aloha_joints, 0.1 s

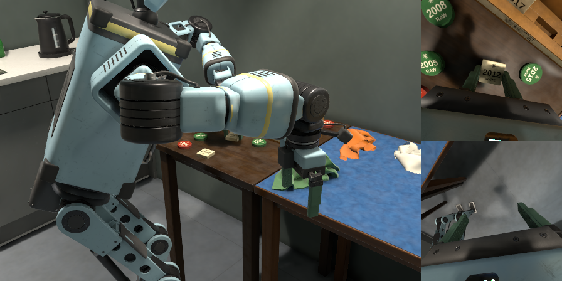R joints 62 106 -41 120 -81 80 -161, 336 -507 957, 0 0 -100, 0 -100 0, 110. L joints 118 34 -122 121 65 -75 -37, 417 188 791, 16 20 -97, 77 -64 0, 47. Torso joints 411. Base. Camera -29 -1198 1442, 23 88 -42, 96 -27 -4
[2.064, 0.594, -2.125, 2.105, 1.135, -1.306, -0.641, 0.43, 1.085, 1.842, -0.723, 2.088, -1.416, 1.397, -2.809, 1.00, 0.411, 0.000, 0.000, 0.000]

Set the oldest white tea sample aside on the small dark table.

[2.059, 0.592, -2.127, 2.101, 1.129, -1.302, -0.645, 0.33, 1.085, 1.842, -0.723, 2.088, -1.416, 1.397, -2.809, 1.00, 0.411, 0.000, 0.000, 0.000]
